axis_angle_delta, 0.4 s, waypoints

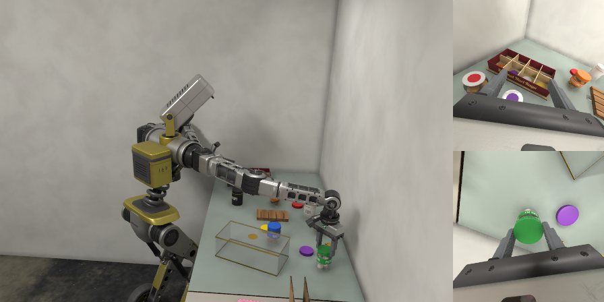R 187 -768 84, 0 0 -100, 15 99 0, 55. L 425 -47 138, 85 -41 -34, -44 -90 1, 84. Base. Camera -955 -1383 938, 66 67 -35, 72 -70 2

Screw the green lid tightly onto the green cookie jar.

right position: 0.1 0.1 -0.6; rotation: 0.01 0.00 -1.00 2.1; gripper: 4.5
left position: 0.0 -0.1 0.0; rotation: 0.99 0.10 0.07 0.1
base: 0.0 0.0 0.0
